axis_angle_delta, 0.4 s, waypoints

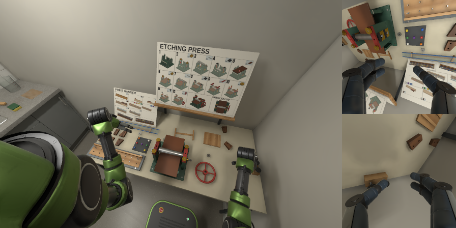R 540 -379 997, 61 -27 -74, 77 41 49, 48, tips 0 -33 145, 12 32 146, -12 32 147. L 457 400 1174, 32 -40 -86, 24 91 -33, 60, tips 0 39 145, 12 -38 146, -12 -37 146. Base. Camera 107 21 1833, 62 17 -77, 26 -97 0

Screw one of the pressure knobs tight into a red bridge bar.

right position: 2.5 -11.5 -3.4; rotation: -0.74 0.20 0.64 27.6; gripper: 4.7; thumb: 0.0 0.0 0.0; index: 0.0 0.0 0.0; middle: 0.0 0.0 0.0
left position: 0.0 -0.1 0.0; gripper: 6.0; thumb: 0.0 0.0 0.0; index: 0.0 0.0 0.0; middle: 0.0 0.0 0.0
base: 0.0 0.0 0.0
